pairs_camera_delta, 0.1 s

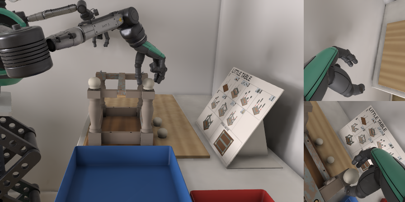R -11 -70 975, -5 96 28, 81 -13 58, 55, tips 13 12 125, 22 82 125, 4 82 125, -10 40 66, -21 39 60. L -286 -315 1639, -4 96 27, -71 16 -69, 53, tips 15 -12 125, 24 -80 126, 6 -81 126, -10 -40 66, -22 -39 60. Base. Camera 459, 4 -96 -27

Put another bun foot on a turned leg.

R: position x=+2 y=-23 z=-8 grip=-3 thumb thumb_x=+2 thumb_y=+1 thumb_z=+0 index index_x=+2 index_y=-1 index_z=+0 middle middle_x=+2 middle_y=-1 middle_z=+0 ring ring_x=-1 ring_y=+0 ring_z=+0 little little_x=+0 little_y=+0 little_z=+0 | L: thumb thumb_x=+0 thumb_y=+0 thumb_z=+0 index index_x=+0 index_y=+0 index_z=+0 middle middle_x=+0 middle_y=+0 middle_z=+0 ring ring_x=+0 ring_y=+0 ring_z=+1 little little_x=+1 little_y=+0 little_z=+0 | base forward=+0 left=+0 turn_left=+0.0
